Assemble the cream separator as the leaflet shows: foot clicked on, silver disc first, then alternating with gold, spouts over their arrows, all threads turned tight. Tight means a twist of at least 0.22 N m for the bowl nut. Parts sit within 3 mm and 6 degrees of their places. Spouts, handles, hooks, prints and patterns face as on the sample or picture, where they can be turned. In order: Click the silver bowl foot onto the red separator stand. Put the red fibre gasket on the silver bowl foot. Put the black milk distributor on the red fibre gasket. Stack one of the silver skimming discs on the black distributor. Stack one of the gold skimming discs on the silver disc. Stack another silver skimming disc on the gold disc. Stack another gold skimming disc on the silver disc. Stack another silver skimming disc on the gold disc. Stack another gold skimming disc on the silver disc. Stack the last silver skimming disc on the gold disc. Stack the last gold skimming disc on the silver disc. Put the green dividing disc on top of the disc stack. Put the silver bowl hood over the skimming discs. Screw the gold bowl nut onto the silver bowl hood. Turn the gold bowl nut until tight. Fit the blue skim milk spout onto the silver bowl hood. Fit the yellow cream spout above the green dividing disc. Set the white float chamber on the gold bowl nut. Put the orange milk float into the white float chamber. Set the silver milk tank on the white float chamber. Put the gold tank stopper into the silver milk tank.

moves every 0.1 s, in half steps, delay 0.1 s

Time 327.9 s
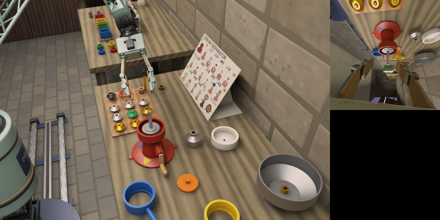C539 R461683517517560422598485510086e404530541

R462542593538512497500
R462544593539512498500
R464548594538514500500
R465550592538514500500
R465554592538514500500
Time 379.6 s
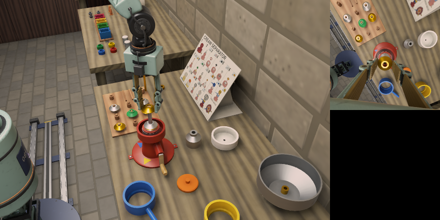C539 R473681484500600500595500468056e406500471

R499524497
R500536500
R500542500
R500554500
R500560500
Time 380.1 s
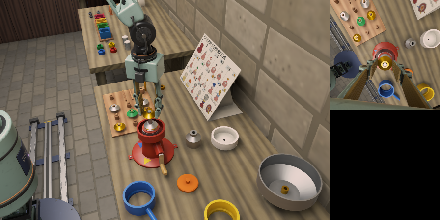C539 R473691484499600500595501468056e414506472

R500552500
R500538500
R500524500
R500514500500500500516
R500506500
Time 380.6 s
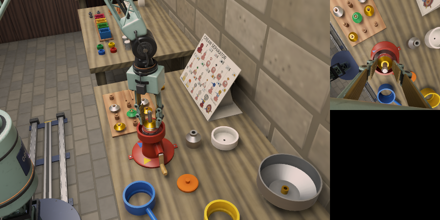C539 R473701484500600500595500468056e421511474

hold
hold
hold
hold
hold
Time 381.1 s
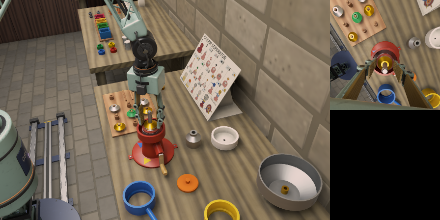C539 R473701484500600500595500468072e421512474

hold
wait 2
R500488500
R498474504
R495460527
R491458556
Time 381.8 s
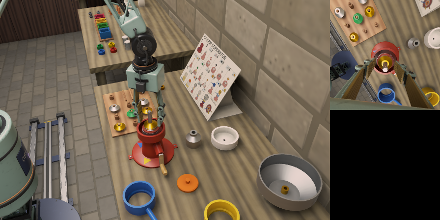C539 R473696486500600500595500468072e417508474

R486474583
R482496599
R481516605
R479522604
R480524602
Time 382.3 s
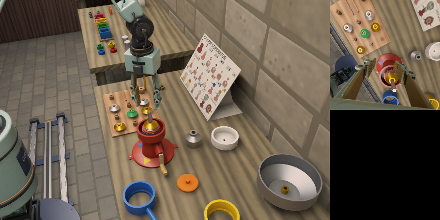C539 R468695511500600498595500468072e413509491

R482528603
R482532603
R480534602
R480536602
R481536601
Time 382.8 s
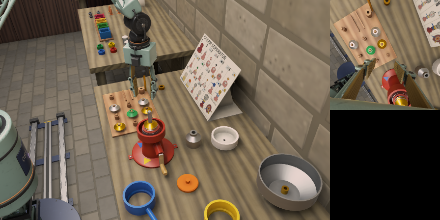C539 R464703539500600498595500468072e413517510

R482538599
R482542599
R482554594
R485562585
R490572567
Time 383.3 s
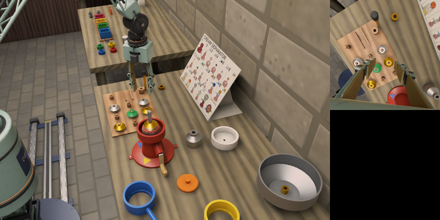C539 R459716564499600498595500468072e414529530

R491576547
R496564525
R500542509
R500518500
hold
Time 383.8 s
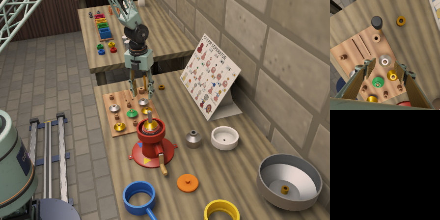C539 R458729571499600499595500468072e418539538

hold
hold
R500514500
R500526500
R502532501
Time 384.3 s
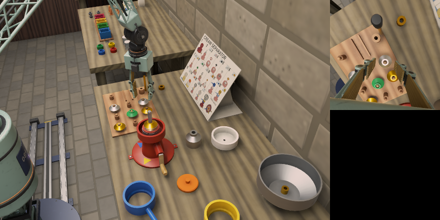C539 R458732571499600500595500468072e419541538

R502528501501500498500
R500522500
R498516499
hold
hold
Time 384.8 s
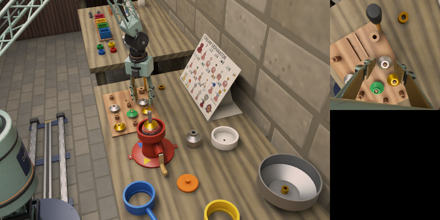C539 R458737571500600500595500468072e421545540

hold
R500500500500500500481
hold
R500502500
hold
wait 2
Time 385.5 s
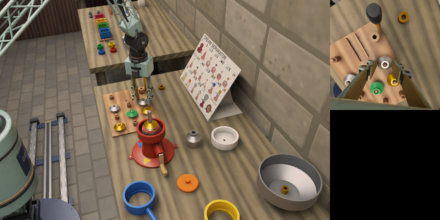C539 R458737571500600500595500468055e421545540

hold
R500500500500500500496
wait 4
R500486500
R500470500
R499442497
R502422492
R504404480
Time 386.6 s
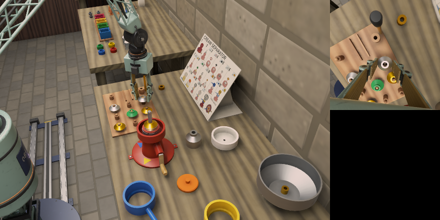C539 R458729571501600501595499468055e417536536

R507402470
R509408453
R512414439
R514424426
R515432420
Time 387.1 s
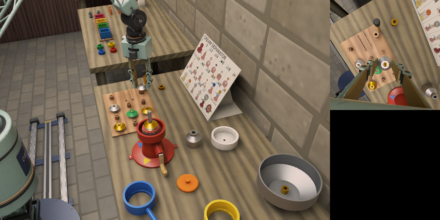C539 R460704559501600501595500468055e409517519

R517444412
R518450406
R518456401
R518460401
R519466399
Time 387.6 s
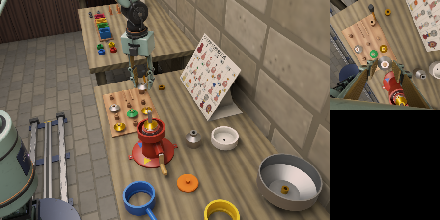C539 R464689534500600502595500468055e405506499

R518472397
R521476396
R519478395
R519480395
R519484395
